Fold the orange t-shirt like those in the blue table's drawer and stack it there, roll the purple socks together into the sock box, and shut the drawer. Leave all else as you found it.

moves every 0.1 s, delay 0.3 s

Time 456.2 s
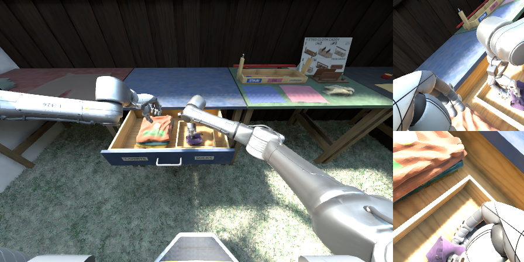C545 R495649388506590458476543587009t517538634i525562635m507564635r489559632e563591326 L452598373504599510464511408035t514475635i525424636m506424635r488423632e368529297 E500545

R501499499501500501500t500506498i499498499m499498499r500502500
R500500500502500501500t499499500i500503500m500503500r500507500
R500500501t499494500i500507500m500505500r500509499
R500500501502500500500t499494500i500506500m500505500r500509500
R501500501502500500500t499494500i500505500
R501500501502500501500t499496501i500502500
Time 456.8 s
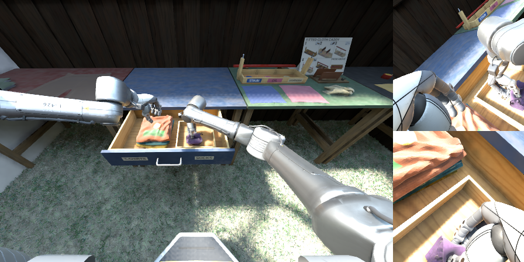C545 R495649389505591459476541588011t516537634i525564635m506565635r488561632e564592326 L452598373504599510463511407035t514475635i525424636m506424635r488423632e368529297 E500545

R501500501502500501500t499494501i500504500m500504500r500504500
R500499501t498491500i500506500m500507500r500507500
R500499501t498489499i500508500m500508500r500508500
R500498501501500500500t499490499r500506500
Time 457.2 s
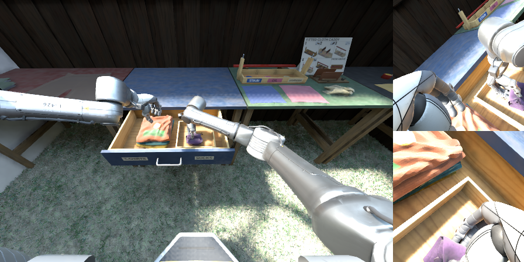C545 R494649390505592461476539589023t515531634i525570635m506570635r488570632e564592325 L452598373504599510463511407035t514475635i525424636m506424635r488423632e368529297 E500545

R500498501
R500498502t500501500m500502500
Rt501504500m500501500
R501498501501500501500t500503500i500502500m500502500r500502500
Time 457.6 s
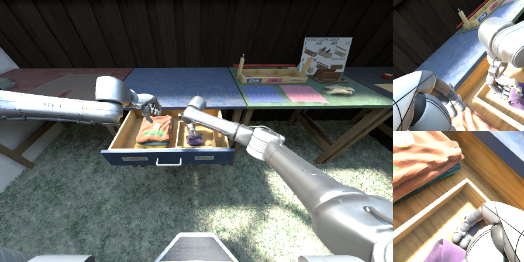C545 R494649391504592462476538589039t514521634i525576635m506576635r488577632e564592326 L452598373504599510463511408035t514475635i525424636m506424635r488423632e368529297 E500545

R501496501
R501493501500500500500
R500492501
R500491500e497491505
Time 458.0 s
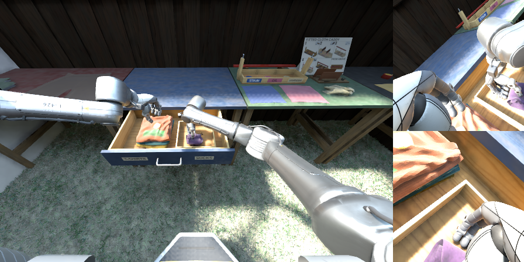C545 R494649392504593463476537590042t514521634i525579635m506579635r488579632e563592326 L452598373504599510464511407035t514475635i525424636m506424635r488423632e368529297 E500545

R501486499
R502480498502500501500
R501477497504500501500
R502476495504500501500
